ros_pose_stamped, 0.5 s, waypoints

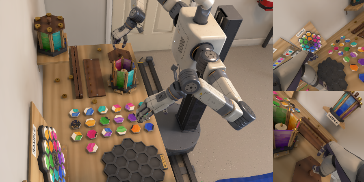R 438 -160 115, 0 0 -100, 98 18 0, 22, tips 15 21 125, 15 72 125, 6 44 74, -10 41 66, -22 39 60. L 429 499 308, 0 0 -100, -100 0 0, 96, tips 15 12 123, 21 -106 124, 4 -106 125, -13 -107 122, -28 -104 102. Base. Camera 732 1134 1197, -22 -64 -74, -97 21 11
right_pose: {position: {x: 0.4378, y: -0.1595, z: 0.1150}, orientation: {x: -0.641, y: -0.768, z: -0.001, w: 0.000}}
right_gripper: {position: 0.0218}
right_thumb: {thumb_x: 0.0148, thumb_y: 0.0211, thumb_z: 0.1246}
right_index: {index_x: 0.0153, index_y: 0.0719, index_z: 0.1253}
right_middle: {middle_x: 0.0064, middle_y: 0.0439, middle_z: 0.0739}
right_ring: {ring_x: -0.0096, ring_y: 0.0406, ring_z: 0.0663}
right_little: {little_x: -0.0216, little_y: 0.0392, little_z: 0.0598}
left_pose: {position: {x: 0.4292, y: 0.4988, z: 0.3081}, orientation: {x: 0.707, y: -0.707, z: 0.001, w: 0.000}}
left_gripper: {position: 0.0960}
left_thumb: {thumb_x: 0.0151, thumb_y: 0.0120, thumb_z: 0.1231}
left_index: {index_x: 0.0211, index_y: -0.1057, index_z: 0.1242}
left_middle: {middle_x: 0.0040, middle_y: -0.1062, middle_z: 0.1253}
left_ring: {ring_x: -0.0125, ring_y: -0.1069, ring_z: 0.1215}
left_little: {little_x: -0.0281, little_y: -0.1044, little_z: 0.1022}
base: {forward: 0.0000, left: 0.0000, turn_left: 0.000}

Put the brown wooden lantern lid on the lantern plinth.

right_pose: {position: {x: 0.4175, y: -0.1960, z: 0.0910}, orientation: {x: -0.606, y: -0.796, z: -0.002, w: 0.000}}
right_gripper: {position: 0.0221}
right_thumb: {thumb_x: 0.0149, thumb_y: 0.0210, thumb_z: 0.1246}
right_index: {index_x: 0.0152, index_y: 0.0723, index_z: 0.1261}
right_middle: {middle_x: 0.0064, middle_y: 0.0436, middle_z: 0.0737}
right_ring: {ring_x: -0.0096, ring_y: 0.0406, ring_z: 0.0664}
right_little: {little_x: -0.0215, little_y: 0.0392, little_z: 0.0598}
left_pose: {position: {x: 0.4284, y: 0.4992, z: 0.3080}, orientation: {x: 0.707, y: -0.707, z: 0.000, w: 0.000}}
base: {forward: 0.0000, left: -0.0006, turn_left: 0.000}
